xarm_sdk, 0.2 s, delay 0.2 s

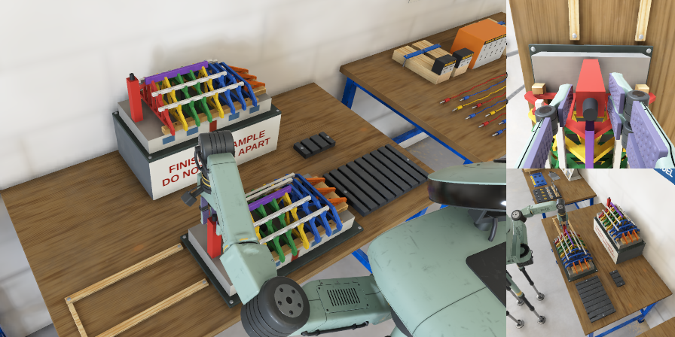R 570 312 190, 0 0 -100, 98 20 0, 38. Base. Camera -112 580 1062, 65 -34 -68, -41 -91 7
arm.set_servo_cartesian([570.4, 311.5, 190.0, -179.9, -0.1, 101.4])
arm.set_gripper_position(271)
base.move(0.0, 0.0, 0.0)

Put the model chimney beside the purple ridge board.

arm.set_servo_cartesian([570.4, 311.7, 209.9, -179.9, -0.1, 101.4])
base.move(0.1, 0.2, 0.0)
